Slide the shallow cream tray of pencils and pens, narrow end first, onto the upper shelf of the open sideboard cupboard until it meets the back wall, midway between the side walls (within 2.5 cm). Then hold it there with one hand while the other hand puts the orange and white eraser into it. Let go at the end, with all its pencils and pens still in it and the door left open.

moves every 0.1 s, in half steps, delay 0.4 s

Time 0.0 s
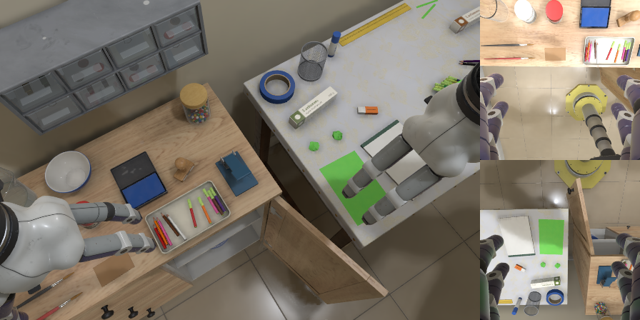C566 R574662313500600500414500448202t529383735i529616735m471616735r471384735e691591317 L424661270500600500586500552202t529617735i529383735m471383735r471617735e425598154

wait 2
L500500500
R500502500e501494502 L500502500e497494499
Re501488504 Le497490497
Re501486504 Le495486497
Re501484504 Le495486497
Re501482504 Le494484496
Re502480506 Le492482496
R500500500e502476506 Le492478496
Re503474508 Le492476494
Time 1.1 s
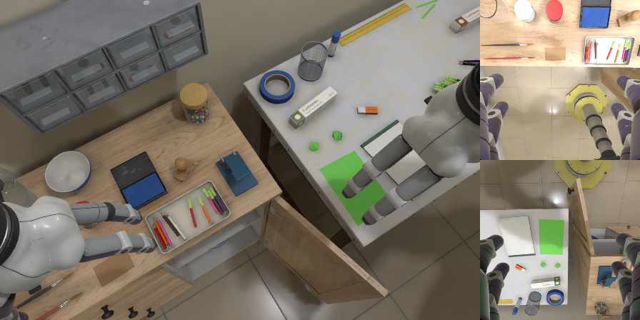C566 R574662313500600500414500449202t529383735i529616735m471616735r471384735e691588318 L424661270500600500586500552202t529617735i529383735m471383735r471617735e425595153

Re503474508 Le490474495
Re503472508 L500502500e490474495
Re503470508 Le491472497
Re503470508 Le491472497
Re501470508 Le490472495
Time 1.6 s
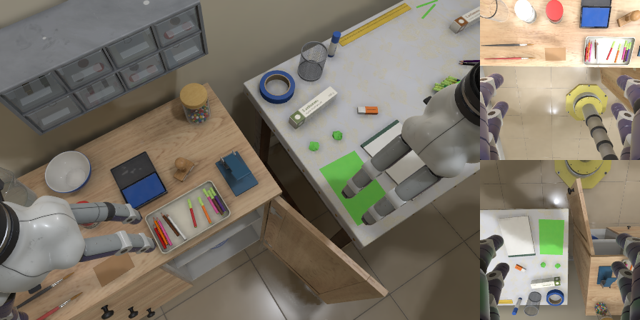C566 R574662313500600500414500448202t529383735i529616735m471616735r471384735e691581320 L424661270500600500586500552202t529617735i529383735m471383735r471617735e423589153

Re501470508 Le488472496
Re501468508 Le489472497
Re501468508 Le489474497
Re499468509 Le489472497
Re499470509 Le491472497
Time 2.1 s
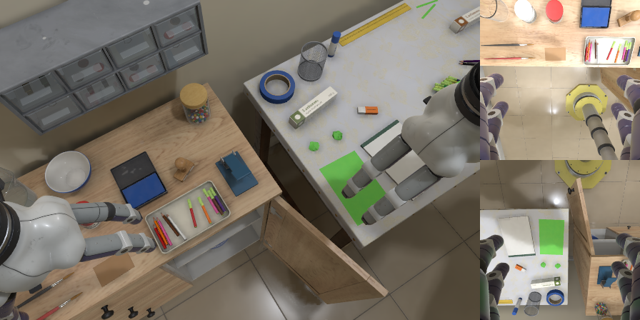C566 R574662313500600500414500449202t529383735i529616735m471616735r471384735e691573322 L424661270500600500586500552202t529617735i529383735m471383735r471617735e421581152

Re499470509 Le491472499
Re499470509 Le491472499
Re499470511 Le491472499
Re497472511 Le491474499
Re497470509 L500498500e491474499
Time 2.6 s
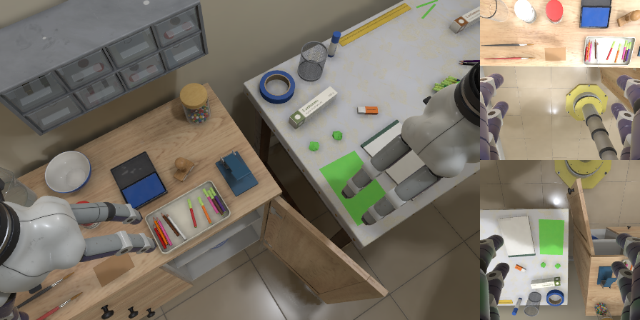C566 R574662313500600500414500448202t529383735i529616735m471616735r471384735e690564324 L424661270500600500586500552202t529617735i529383735m471383735r471617735e418574152

R500498500e497470509 Le492474501
Re497470509 Le492472501
R502498499e497474509 Le494476500
Re498480507 L500498500e493482498
Re499486504 Le496486499
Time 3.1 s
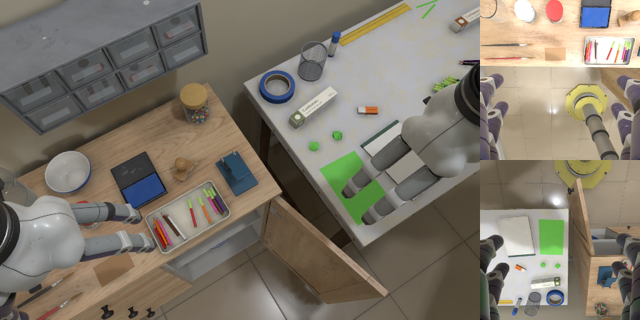C566 R574662313500600500414500448202t529383735i529616735m471616735r471384735e688556327 L424661270500600500586500552202t529617735i529383735m471383735r471617735e416566153

Re499488504 Le496490499
hold
Re499492503 Le497492499
hold
L500496500
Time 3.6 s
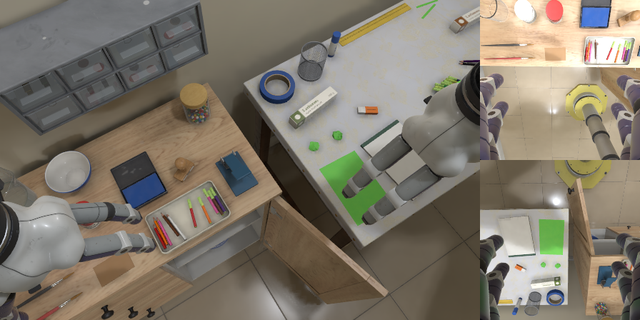C566 R574662313500600500414500448202t529383735i529616735m471616735r471384735e687551329 L424661270500600500586500552202t529617735i529383735m471383735r471617735e415562154

hold
hold
hold
R505502515501494502500t500506500i500494500m500494500r500506500 L501502504503504501500t500494500i500506500m500506500r500494500
R511506532502486506500t500512500i500488500m500488500r500512500 L504506507505510503500t500488500i500512500m500512500r500488500
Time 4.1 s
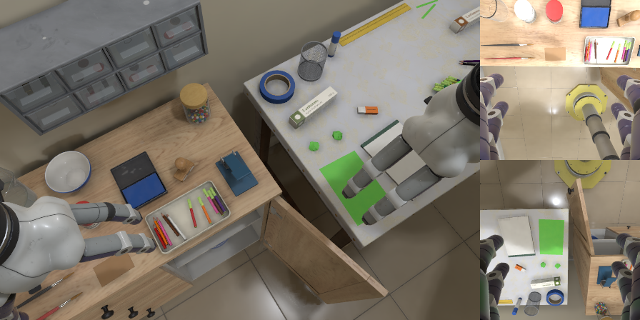C566 R574662313500600500414500448202t529383735i529616735m471616735r471384735e687550329 L424661270500600500586500552202t529617735i529383735m471383735r471617735e414561153

R521512550503478509500t500511500i500489500m500489500r500511500 L508514510510516505500t500489500i500512500m500512500r500488500
R527516563506470513500t500509500i500489500m500489500r500511500e574560513 L511518513515522506500t500491500i500511500m500511500r500489500
R531516568509462516500t500506500i500489500m500489500r500511500e586576512 L513520513517526507500t500494500i500511500m500511500r500489500
R531518570512458517500t500505500i500489500m500489500r500511500e590582506 L513524515519530506500t500495500i500511500m500511500r500489500
R530518566514456516500t500506499i500489499m500490499r500510499e585582501 L514524516521530506500t500494500i500511500m500511500r500489500
R526518561515454514500t500507500i500489500m500489500r500511500e579578497 L514526516522530503500t500493500i500511500m500511500r500489500
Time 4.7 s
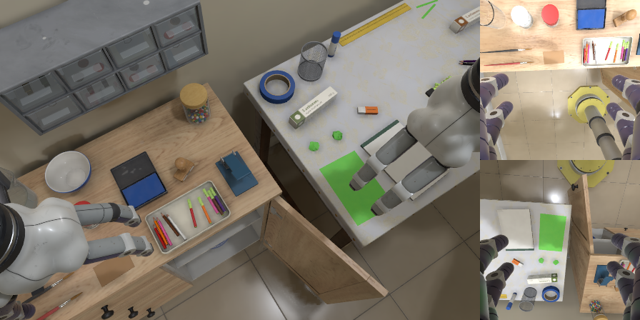C566 R577664321495600501422497437184t529395735i529605735m471605735r471396735e698559332 L425663272497600505590500544184t529605735i529396735m471396735r471604735e413562151

R523518556515452514500t500508500i500489500m500489500r500511500e571576493 L514528516523532501500t500492500i500511500m500511500r500489500
R521518550517454513500t500508500i500488500m500488500r500512500e566572489 L514528516523532499500t500492500i500511500m500511500r500489500
R519516544519456513500t500509500i500488500m500488500r500512500e561568486 L514528516522532497500t500491500i500510500m500510500r500490500
R518516541520454515500t500509500i500488500m500488500r500512500e556570484 L514530516524532496500t500491500i500504500m500504500r500496500
R513516538521454514500t500509500i500488500m500488500r500512500e553568482 L514532516523532494500t500491500i500504500m500504500r500496500
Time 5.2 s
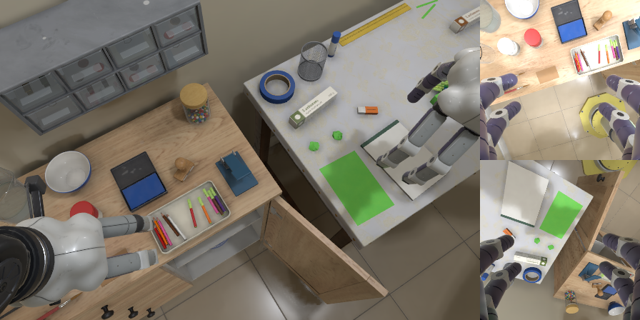C566 R584669339478597504457494410156t529406735i529587735m471588735r471412735e722582332 L428670277496597524599500516156t529594735i529413735m471413735r471588735e407568143

R512518536521454514500t500509500i500488500m500488500r500512500e548564480 L512532517523532492500t500491500r500498500
R511516534523456513500t500510500i500488500m500488500r500512500e544564479 L512532517522532491500t500497500i500510500m500510500r500490500
R511516532523458511500t500510500i500488500m500488500r500512500 L512534517522534491500t500498500i500501500m500501500r500499500
R510514530525458513500t500510500i500488500m500488500r500512500 L513534519522532491500t500496500i500507500m500507500r500493500
R508516529525458513500t500511500i500488500m500488500r500512500 L511538520522532489500t500498500i500496500m500496500r500504500
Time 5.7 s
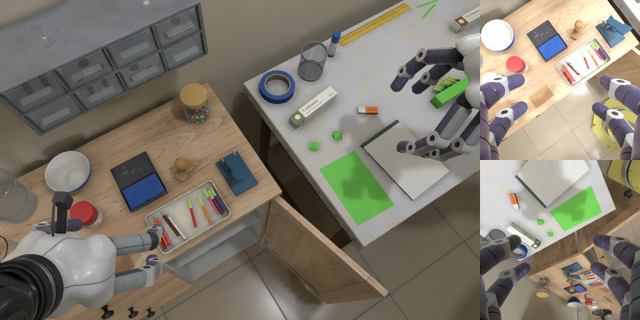C566 R587673350463593506502507400124t529420735i529569735m471570735r471430735e737600328 L433677283507591542599499486132t529581735i529423735m471423735r471577735e400581134

R507516527525460513500t500512500i500488500m500488500r500512500 L513538519519532487500
R509516527527460512500t500512500i500488500m500488500r500512500 L513540519519532487500
R508516525527460512500t500512500i500488500m500488500r500512500 L513542521520532485500
R508516523527462512500t500512500i500488500m500488500r500512500 L514542523520530485500e492586513
R508518525529462511500t500512500i500495500m500495500r500505500 L512548523518532486500
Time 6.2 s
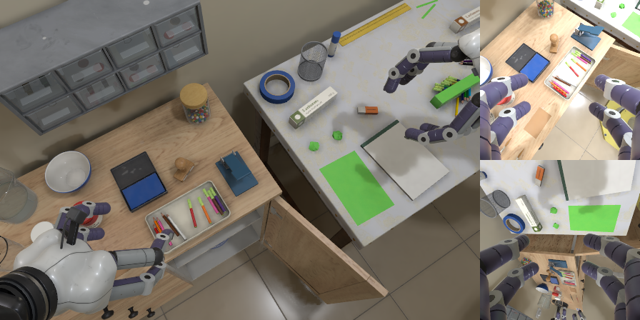C566 R589677359450586507540530414090t529436735i529552735m471552735r471448735e746615322 L437686288528581552590498456122t529575735i529428735m471428735r471572735e394601130

R508518525529464511500t500512500i500496500m500495500r500505500 L515550527518532484500
R508518523529466511500t500512500m500498500r500502500 L517552526516528484500
R509520522531466511500t500504499i500490498m500490498r500510498 L518552523515524487500
R509520522531468511500t500504500i500499500m500499500r500501500 L518546522513520487500
R509520522531468511500t500502500 L516544518510516491500
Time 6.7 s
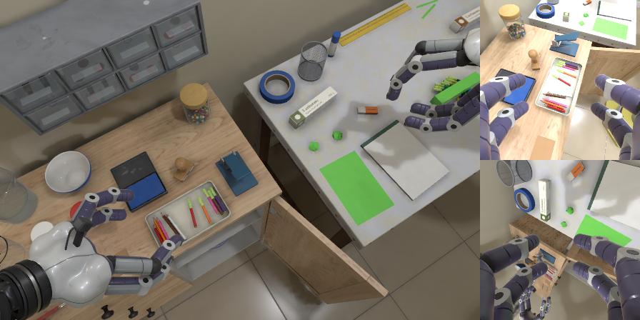C566 R590681365438579506564555446056t529455735i529537735m471537735r471463735e752625317 L442696294553568551571498430126t529576735i529425735m471425735r471575735e393624136

R509522520533468510500 L513538515506510494500
R509522520533470510500e518526477 L512528511505506496500
R508522518533472510500 L506516504
R508524518533472510500
R508524518535472510500
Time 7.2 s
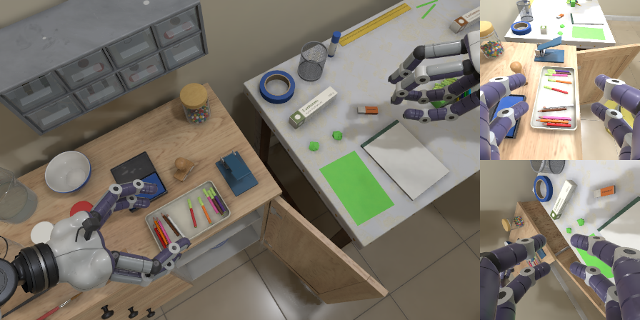C566 R592686371429571506570571488044t529465735i529534734m471533734r471467734e756634311 L447708300570556544554499416126t529576735i529425735m471425735r471575735e396642147

R508528518535472510500 L500498500500500500500
R506528519533476510500 L501500502
R506530519535476510500
R506530517535476510500
R506530517535476510500e501514496
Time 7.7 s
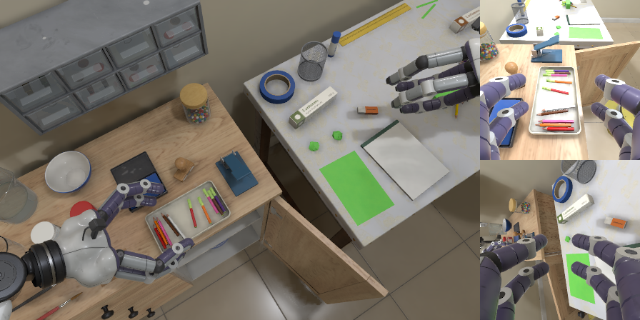C566 R594692376422562505560574531044t529465734i529535735m471534735r471466735e759640307 L448711300572555544552500415126t529576735i529425735m471425735r471575735e396644148

R503532516534478508500e497514499
R504534518536478507500e499522496
R501532516534480508500e497528497
R501536516534480508500e494540496
R500536519534484508500e492548494
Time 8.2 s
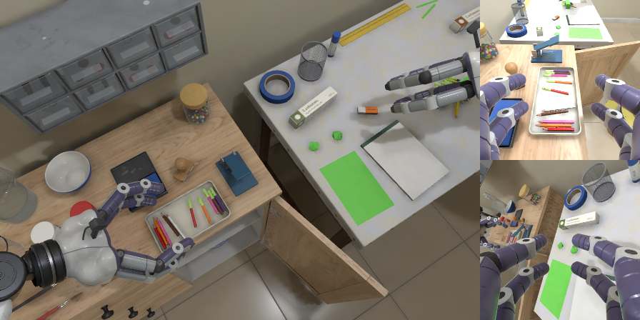C566 R595700381415553504542562566044t529465734i529535735m471534735r471466735e759645306 L448711301572555543552500414126t529576735i529425735m471425735r471575735e396644148

R500538519535484510500e489562491
R500540519534484508500e487574485
R498542520534486506500
R499540522531490505500
R501540521529490505500
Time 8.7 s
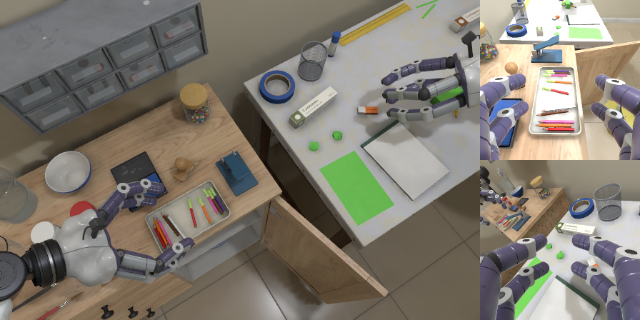C566 R595709386411545503523538590044t529465734i529535735m471534735r471466735e757657305 L448711301572555543552500414126t529576735i529425735m471425735r471575735e396644148

R500534519524494503500
R499532517520496502500
R500522513515498501500
R503518509510498499500
hold
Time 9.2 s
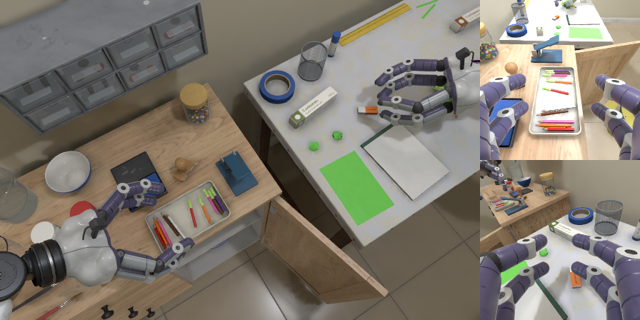C566 R595719391408538503508510599044t529465734i529535735m471534735r471466735e751678301 L448711301572555543552500414126t529576735i529425735m471425735r471575735e396644148

R501502502
R500500500500502500500
hold
R498502501i500499500m500499500r500501500 L500502500
R492506503t500504499i500494498m500494498r500506498 L499508503e503518497
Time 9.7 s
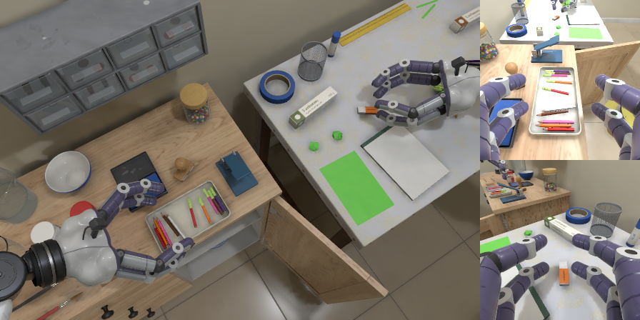C566 R595724394407537505505500600044t529465734i529535735m471534735r471466735e748682300 L448711301572555543552500414126t529576735i529425735m471425735r471575735e396644148

R489516506500498500500t500501500i500499500m500499500r500501500 L497518503e505528503
R485522507t500505499i500493498m500493498r500507498 L496526506e508534504
R486524509500498500500t500499501i500502501m500502501r500498501 L496528506e508530504
R487524506t500500501i500501501 L497528503500498500500
R489526506 L497528503
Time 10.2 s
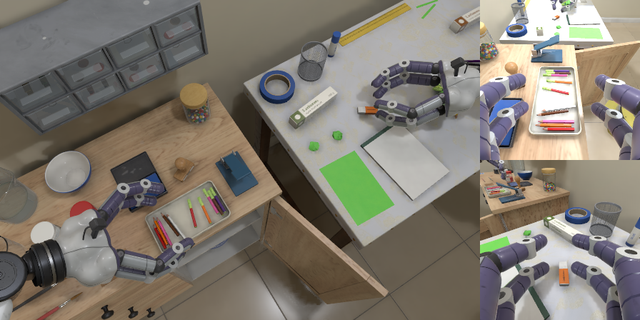C566 R594725394407537505506500600039t529467734i529532734m471531734r471469734e747684300 L448712301572555543552500414126t529576735i529425735m471425735r471575735e397647149

R492528503500500500500 L499524503
R495522504 L498520501
R498512501 L498512501
R499504498499500498500
hold
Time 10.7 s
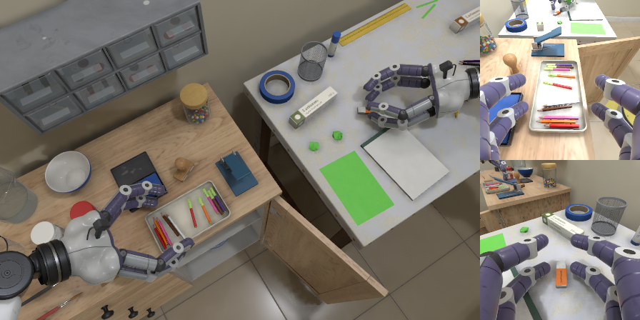C566 R590732396407537503504500600039t529467735i529532735m471532734r471468734e742689302 L447719302572554543552500415126t529576735i529425735m471425735r471575735e398653150

hold
R500502500
R500506500
R500508500
R500508500
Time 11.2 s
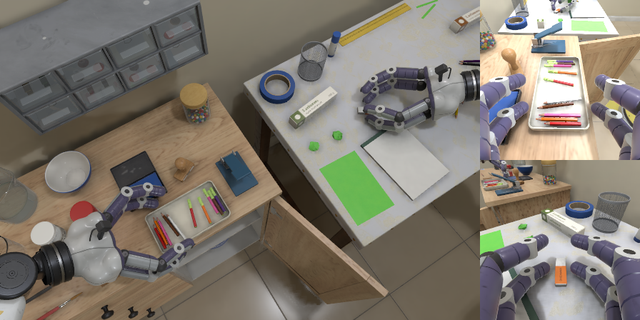C566 R590734396407538503503500600039t529467735i529532735m471532734r471468734e741690302 L447721302572555544552500415126t529576735i529425735m471425735r471575735e399654150

R500500500
hold
hold
hold
hold
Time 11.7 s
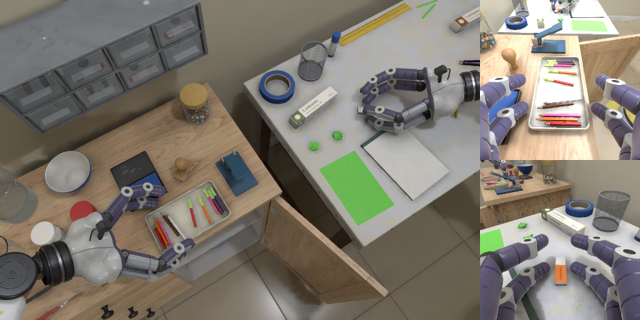C566 R590735396407537503503500600039t529467735i529532735m471532734r471467734e741691302 L447721302571555544552500415126t529576735i529425735m471425735r471575735e399654150

hold
R500502500
Rt500506500i500495500m500495500r500505500 L500502500t500494500i500505500m500505500r500494500
Lt500488500i500512500m500512500r500488500
Rt500506500i500495500r500505500
Rt500506500i500495500m500495500r500505500 Lt500489500i500512500m500512500r500488500
Rt500506500i500495500m500495500r500505500 Lt500489500i500512500m500499500r500501500
Rt500506500i500495500m500495500r500505500 Lt500488500i500512500
Rt500506500i500495500m500494500r500505500 Lt500499499i500502499m500503499r500496499
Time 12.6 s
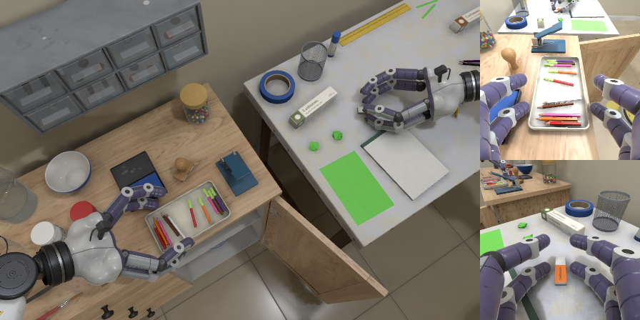C566 R590735396407538503504500600030t529473735i529528735m471530735r471471735e741691302 L447721302571555544552500415110t529568735i529432735m471431735r471569735e399654150

Rt500506500i500495500m500494500r500505500 Lt500496498i500509498m500516498r500484498
Rt500506500i500495500m500493500r500505500 Lt500488496i500521495m500530496r500470496
Rt500506500i500494500m500498499r500501500 Lt500479496i500531493m500539494r500461494
Rt500506500i500495500m500498499 Lt500483497m500539494
Ri500494500 Lt500492498i500512497
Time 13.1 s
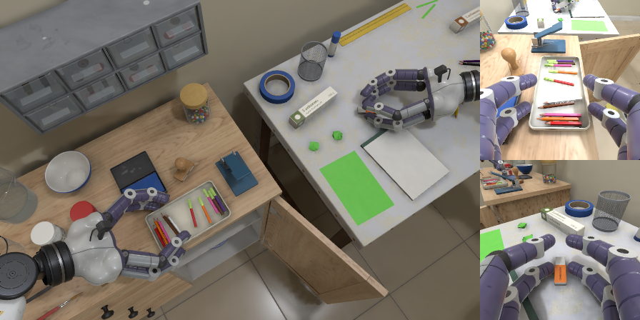C566 R590735396407538503504500600014t529482735i529522735m471525735r471478735e741691302 L447721302571555544552500415085t529555735i529445734m471431735r471568734e399654150

Ri500494500 Lt500500499i500501500m500537494r500464494
Ri500494499 Lt500506501i500492502m500530496r500470496
Rt500507497i500492496m500490496r500509497 Lt500509503i500488504m500525498r500475498
Rt500509496i500490495m500486495r500513495 Lt500508503i500488504m500524498r500476498
Rt500504498i500498498m500494498r500505498 Lt500502501i500497501m500528497r500472497
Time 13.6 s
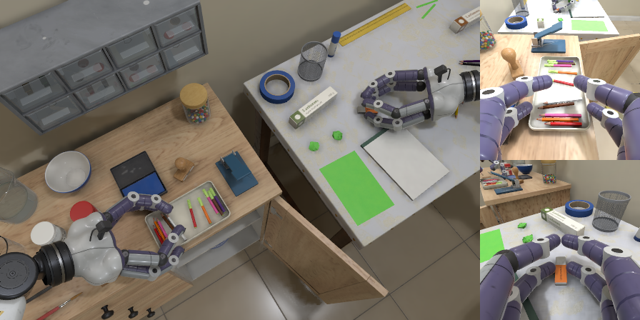C566 R590735396407538503504500600000t529490735i529514735m471524735r471478735e741691302 L447721302571555544552500415034t529535730i529475727m471433734r471567734e399654150

Lt500494498i500508497m500535494r500465494
Rt500502499 Lt500491497i500512496m500538494r500462494
Lt500493498
R500500500 L500498500t500499500i500502500m500535495r500465495
R497490499i500497499 L501490497t500504501i500495502m500532496r500468496
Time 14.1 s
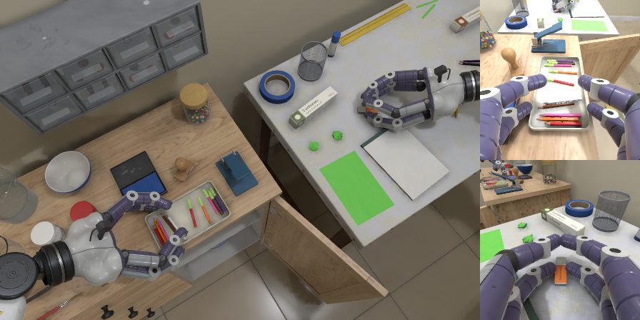C566 R590735396407537503503500600000t529491735i529513734m471523735r471479735e741691302 L447721302571555544552500415054t529544732i529464731m471433734r471567734e399654150

R495476497497500499500 L503480497t500507502i500490503m500527497r500473497
R495460497497500497500 L503470495t500508502i500489503m500524498r500476498
R493454498496500495500 L504466492t500504501i500493501m500525497r500475497
R493460498 L502468493t500498499i500503499m500531496r500469496
R497472497497498497500t500502499 L503478495t500492498i500511497m500537494r500463494
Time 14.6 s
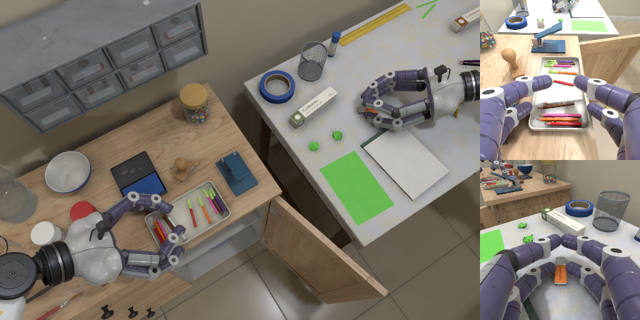C566 R590734396407538503504501600000t529491735i529513734m471523735r471479735e742689302 L447720302571555544552500415042t529538731i529471729m471433734r471567734e398653149

R499486498 L502488499t500492498i500512497m500538494r500462494
hold
Ri500498499 L500498500t500501500i500499500m500535495r500465495
Lt500505501i500493502m500530496r500470496
Lt500508502i500488503m500525497r500475497
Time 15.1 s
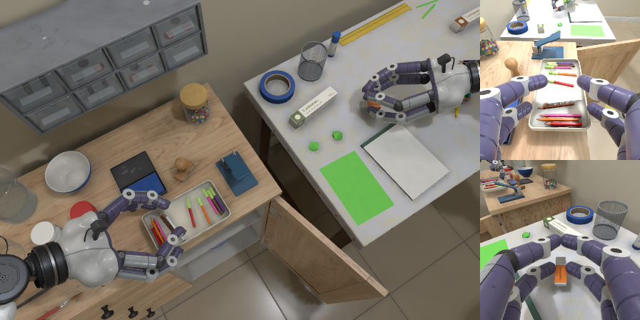C566 R588724395409541502504504600000t529491734i529513734m471523735r471479735e744681306 L448713301571555544553500415043t529539731i529470729m471433734r471567734e397650147

Rt500501499 Lt500508502i500489503m500523498r500477498
Lt500503501i500495501m500526497r500474497
Lt500494499i500508498m500535495r500465495
Rt500502499 Lt500491498i500512497m500538494r500462494
Lt500492498i500511497
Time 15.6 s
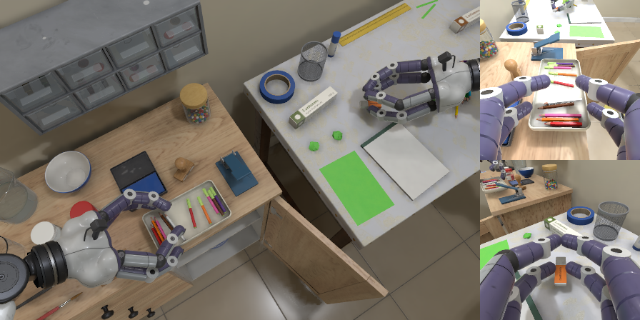C566 R588724395409541501503504600000t529491734i529514734m471523735r471479735e744682306 L448713301571555544552500415050t529542731i529466730m471433734r471567734e397650147

Lt500498499i500503499m500536494r500464494
R496498499i500497499 L501500497t500505501i500494502m500530496r500470496
R485488499497498497500 L506496487t500508502i500489503m500526497r500475497
R472478497492496494500 L512492473501498497500t500509502i500488503m500523498r500478498
R454464490488496489500e469490540 L517488455503498497500t500504501i500494501m500525497r500475497e488494445
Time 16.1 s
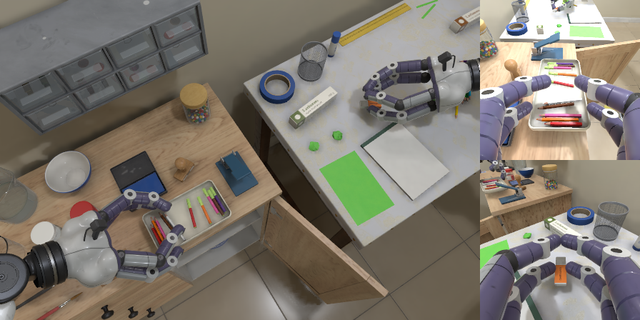C566 R588724395409541501503504600000t529491734i529514734m471523735r471479735e744682306 L448713301571555544552500415036t529536730i529474728m471433734r471567734e397650147

R439456480484496484500e453504543 L522488438503498495500t500495499i500506498m500534495r500467495e487494428
R426450468483496480500e444510546 L529488421503496495500t500491498i500512496m500537494r500463494e488496411
R419446457485498480500e435520547 L533494409503496495500t500491498i500512497m500538494r500462494e491498398
R419448445489502478500e441508545 L532506399503494495500t500497499i500506499r500463494e495500390
R420452438491504478500 L533520396503492495500t500502500i500497501m500533495r500467495e500502386
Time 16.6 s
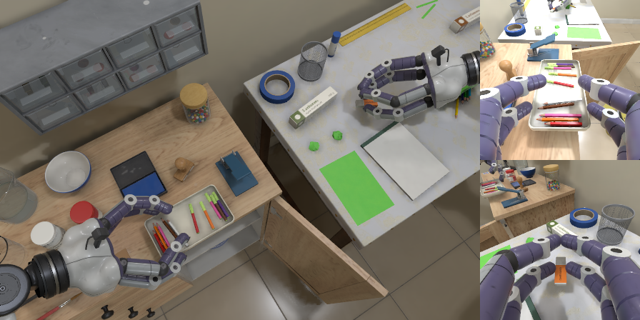C566 R581719393411545496501510599000t529491734i529513734m471523735r471479735e737680314 L451711294571554545553500415057t529545732i529463731m471433734r471567734e395649137

R422454429491506480500 L531536395503490495500t500507502i500491503m500528497r500472497e507502386
R424458422492506482500 L530554400501488496500t500509502i500488503m500524497r500476497
R429462418494508483500 L524570414499482496500i500490503m500523498r500477498
R432466415494510483500 L522588427499478496500t500500499i500499500m500528497r500472497
R433468413497512484500 L517596442499476498500t500492498i500510497m500536494r500464494
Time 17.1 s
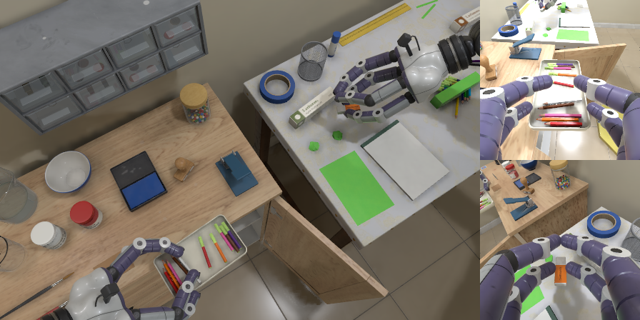C566 R560706379422562491507522597000t529491734i529513734m471523735r471479735e722680326 L460712269569551552560501420039t529537730i529473729m471433734r471567734e394647107

R434472410497514484500 L514604453499474498500t500491498i500513496m500538494r500462494e515516451
R438474409498516486500 L514606466499472498500e511518471
R439474404498518486500 L515610474498470501500t500499500i500503499m500537494r500463494e513532483
R443476403498520486500e382516526 L516610484498474501500t500503501i500495501m500532495r500468495e513548496
R442476401496522487500 L520614491498478501500t500507502i500490503m500527497r500473497e506544519
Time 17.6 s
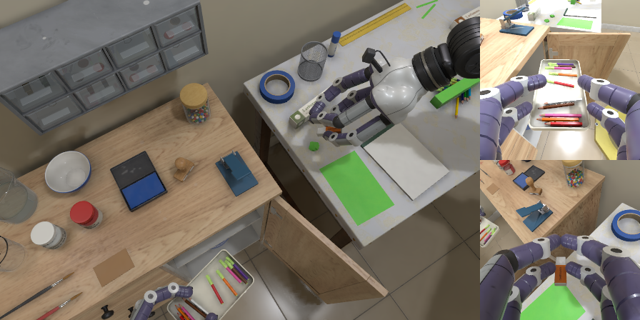C566 R542697356433574498522523595000t529491734i529513734m471523735r471479735e704679337 L466734250557550565575500434046t529540731i529469730m471433734r471567734e399651086

R444482401496526489500 L525610504498482501500t500508502i500488503m500524497r500476497
R446482402499530490500 L530602520498486501500i500491503m500523498r500477498
R452484406499532492500e355484512 L532592540498486501500t500499500i500501500m500530496r500470496
R456484411497532492500e359478507 L528582560499482503500t500492498i500511497m500538494r500463494e472490665
R462488422498534494500e369466505 L522568579497474503500t500491498i500513496r500462494
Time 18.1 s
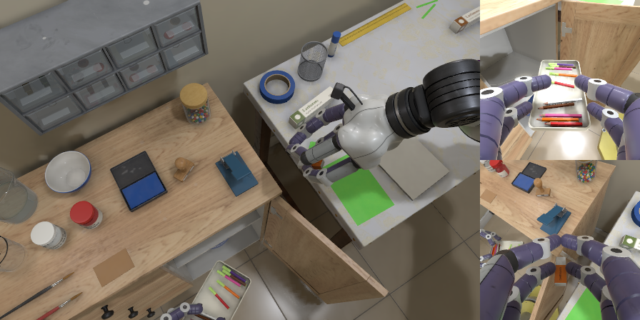C566 R527691331443581510545521587000t529491734i529513734m471523735r471479735e671683344 L470763247541549577588500453047t529541731i529468730m471433734r471567734e402664087

R469490432499534498500e387444508 L514556586495468504500i500508498
R475490437500534500500e400428510 L511548585493464504500t500501500i500499501m500534495r500466495
R477494442501534502500e402424503 L509542584493460504500t500506501i500491502m500528496r500472496
R479498448503534501500e403422498 L508538582495460504500t500509502i500487503m500524497r500476497
R480500452503534503500e408414495 L505534578497460503500t500509502i500488503m500522498r500478498
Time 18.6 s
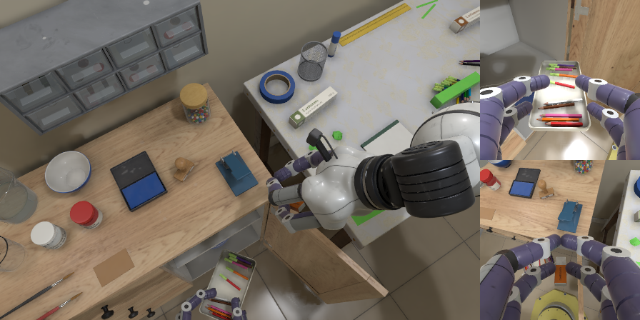C566 R516687309453584527572518567000t529491734i529513734m471523735r471479735e634675345 L477784263527547584595499470037t529536730i529473728m471433734r471567734e400672122

R479502456504534505500e411388493 L503532579497460503500t500501501i500498501m500528497r500472497
R481506462506532504500e417372492 L500532578497462503500t500492498i500512497m500537494r500463494
R482510466506532504500e415368480 L499532578499462503500t500490498i500514496m500538494r500462494
R480514465506532506500e413376466 L494532578498460501500t500493498
R477524470509530508500e416404456 L492530570498464501500t500500499i500501500m500535495r500465495
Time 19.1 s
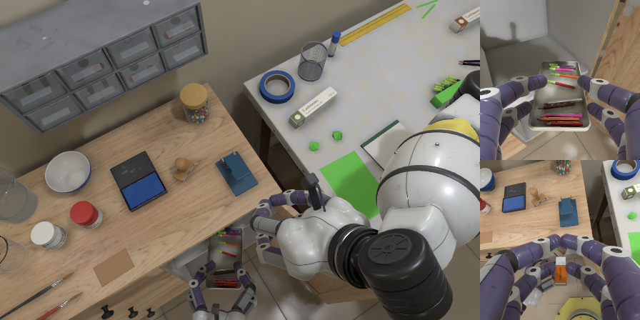C566 R510686295463580547590519539000t529491734i529513734m471523735r471479735e607651345 L477795285496549587600499505058t529545732i529462732m471433734r471567735e411685151

R473534475513526513500e417416445 L490526566499468503500t500505501i500492502m500529496r500471496
R470548480514518516500e427434444 L487526557499472503500t500509502i500487503m500524497r500476497
R469556489513508521500e444444453 L487524549498478501500t500508503i500488503m500523498r500477498
R474552498509498520500e466454467 L488516540500484500500t500502501i500497501m500528497r500472497
R479546501504490518500e486462484 L490514528500488500500t500493498i500510497m500536494r500464494
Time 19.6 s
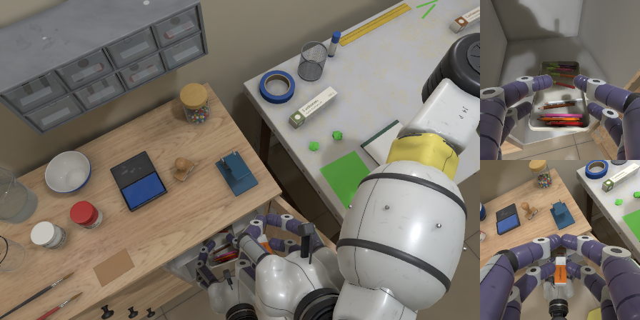C566 R505691288474571566596524512000t529491734i529513734m471523735r471479735e582622333 L474804305468550581593499537037t529536730i529474728m471433734r471567735e429700171

R486536502500488513500e497468492 L493508517t500491497i500513496m500538494r500462494
R492526503496490508500e507474502 Lt500493498
R496512501495492504500e509484503 Lt500499500i500501500m500535495r500465494
Lt500504501i500495502m500532495r500468495
Lt500507502i500490504m500527497r500473497
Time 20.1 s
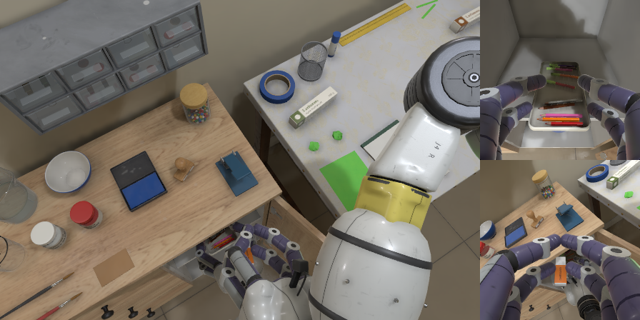C566 R497704287465556575591540513000t529491734i529513734m471523735r471479735e570610322 L470810315455550574585500552046t529540731i529468730m471433734r471567735e440705179

R500500500497500499500 Lt500508502i500489503m500524497r500476497
Lt500504501i500494501m500526497r500474497
Lt500498500i500503499m500531496r500469496
Lt500493498i500509497m500535494r500465494
Lt500492498i500511497m500538494r500462494
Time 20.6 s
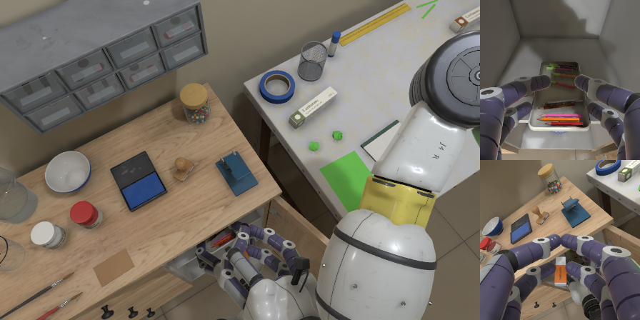C566 R496706287460556573589543516000t529491734i529513734m471523735r471479735e572608323 L470810315455550574585500552048t529541731i529467730m471433734r471567735e440705179

Li500507498
Lt500501500i500499500m500533495r500467495
L499504503t500506501i500493502m500529496r500471496
L497508503t500508502i500489503m500525497r500475497
L497510503t500507502i500490503m500523498r500477498
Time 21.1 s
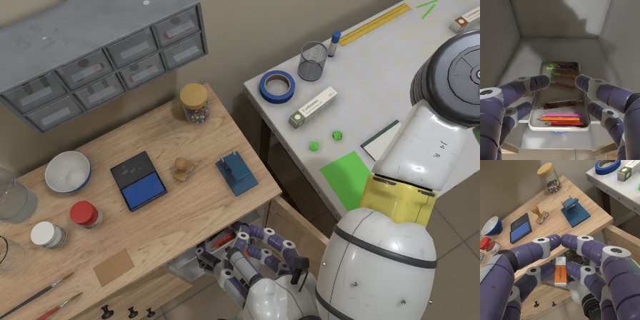C566 R496706287460556573589543516000t529491734i529513734m471523735r471479735e572608323 L470810315455550574585500552039t529537730i529472728m471433734r471567734e440705179

L497510503t500499500i500501500m500530496r500470496
L497508503t500493498i500510497m500536494r500464494
L497508503t500491498i500512497m500538494r500462494
L499510503
L499510503t500499500i500501500m500535495r500465495
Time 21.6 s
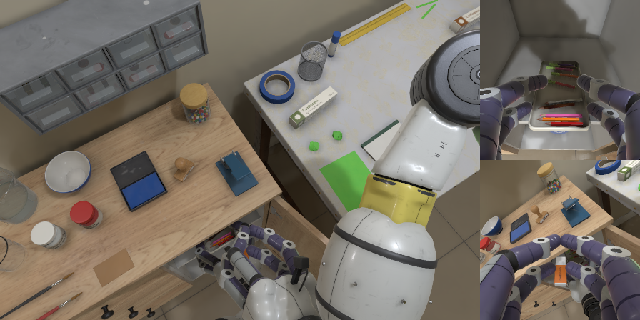C566 R496706287460556573589543516000t529491734i529513734m471523735r471479735e572608323 L469811316455550574585500552056t529544732i529463731m471433734r471567735e441706180

L500500500t500505501i500493502m500530496r500470496
Lt500514504i500476506m500519500r500481500
Lm500522500r500478500
Lm500526499r500474499
Lm500530498r500471498
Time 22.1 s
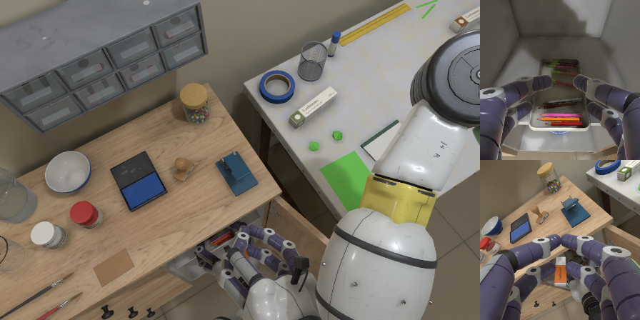C566 R496706287460556573589543516000t529491734i529513734m471523735r471479735e572608323 L469813317455550574585500552037t529536730i529474728m471433734r471567735e442707180

Lm500533497r500468497
Lm500536496r500464496
Lm500539494r500461494
Lm500542493r500458493
L496502506t500512500i500488500m500533495r500467494
